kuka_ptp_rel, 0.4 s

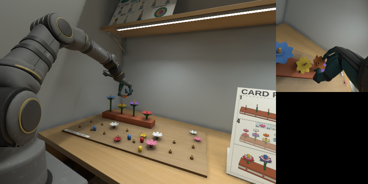R joints -40 38 -29 73 -8 43 45, 616 151 154, 0 0 -100, 94 -33 0, 19, tips 14 16 91, 14 60 92, 5 37 58. Torso joints 498. Base. Camera -11 -340 314, 83 54 -16, 55 -83 5

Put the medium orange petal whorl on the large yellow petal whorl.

PTP_REL {A1 -0.30, A2 1.61, A3 0.42, A4 -2.00, A5 0.10, A6 0.61, A7 0.59}
GRIP(16.1)
